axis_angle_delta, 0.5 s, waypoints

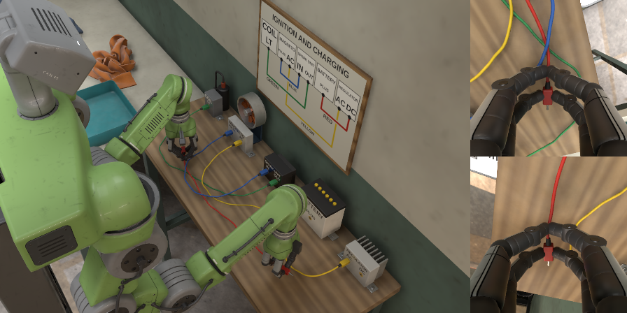R 442 -197 57, 0 0 -100, 94 34 0, 0, tips 19 -4 145, 18 5 145, -18 11 146, -18 -12 146. L 423 297 52, 0 0 -100, -91 41 0, 0, tips 19 3 147, 18 -7 147, -18 -12 147, -18 11 146. Base. Camera -31 -736 1189, 37 59 -72, 85 -53 0

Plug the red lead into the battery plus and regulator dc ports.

right position: 3.1 -4.9 1.3; rotation: 0.00 -0.01 1.00 23.8; gripper: 0.0; thumb: 0.0 2.5 -1.7; index: 0.0 -3.7 -2.8; middle: 0.0 -3.9 -2.7; ring: 0.0 4.0 -2.7
left position: -4.1 -15.3 -0.8; rotation: 0.01 0.02 -1.00 22.5; gripper: 0.1; thumb: 0.0 -2.9 -2.0; index: 0.0 4.2 -3.2; middle: 0.0 4.1 -2.8; ring: 0.0 -4.0 -2.8
base: 0.0 0.0 0.0
